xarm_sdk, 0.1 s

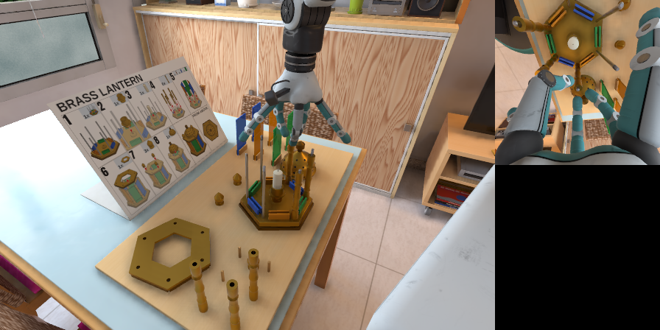R 511 -105 174, 0 2 -100, 75 -66 -1, 29, tips 0 -22 146, 110 -35 132, 13 18 146, -14 19 147, -111 -36 131. Camera 146 329 488, 63 -52 -58, -64 -77 -1
arm.set_servo_cartesian([510.9, -105.0, 173.6, -179.2, -1.0, 48.3])
arm.set_gripper_position(155)
arm.move_thumb(0.0, -22.3, 146.1)
arm.move_index(109.8, -35.4, 131.7)
arm.move_middle(12.6, 17.9, 146.2)
arm.move_ring(-13.6, 18.6, 146.7)
arm.move_little(-110.9, -36.1, 131.0)

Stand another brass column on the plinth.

arm.set_servo_cartesian([494.7, -80.2, 202.9, -179.2, -0.9, 49.9])
arm.set_gripper_position(153)
arm.move_thumb(0.0, -23.0, 146.1)
arm.move_index(112.8, -36.2, 129.3)
arm.move_middle(12.7, 17.8, 146.2)
arm.move_ring(-13.2, 18.2, 146.7)
arm.move_little(-113.3, -36.8, 128.6)
